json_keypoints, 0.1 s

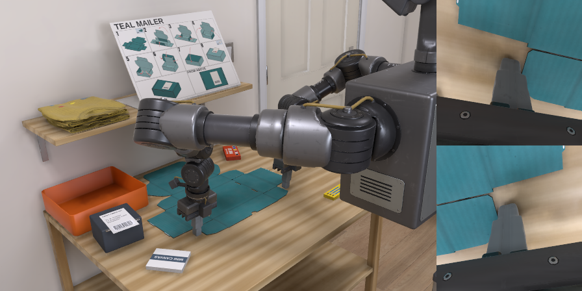R 555 -117 14, 14 1 -99, 5 -100 0, 0. L 538 284 14, 14 0 -99, 5 -100 0, 0. Camera -368 898 714, 73 -57 -37, -63 -77 -6
{"right": {"points": [538.4, -118.6, 133.3, 554.4, -107.5, 14.5, 555.3, -127.5, 14.4]}, "left": {"points": [521.6, 283.5, 133.3, 538.6, 273.9, 14.5, 537.6, 293.9, 14.4]}}

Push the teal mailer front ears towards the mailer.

{"right": {"points": [537.7, -111.6, 131.1, 553.7, -100.5, 12.3, 554.7, -120.4, 12.2]}, "left": {"points": [521.0, 277.0, 130.0, 538.2, 267.2, 11.2, 537.3, 287.4, 11.1]}}
